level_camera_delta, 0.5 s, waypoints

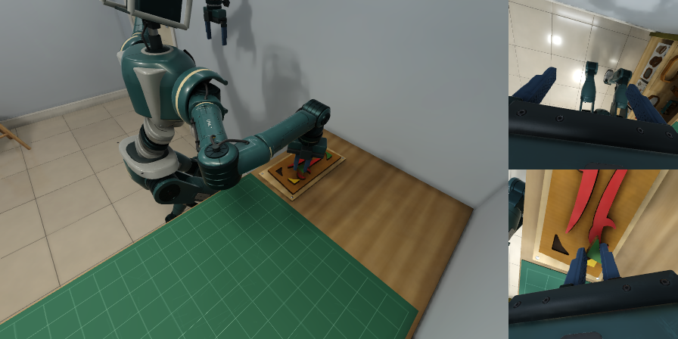R 174 517 549, -1 100 5, 98 2 -21, 22. L -166 309 1190, 0 100 0, 68 0 -73, 110. Base. Camera 578, 2 70 72, 100 -4 0

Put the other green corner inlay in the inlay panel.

R434513523506481502497 L500500500 B500500500
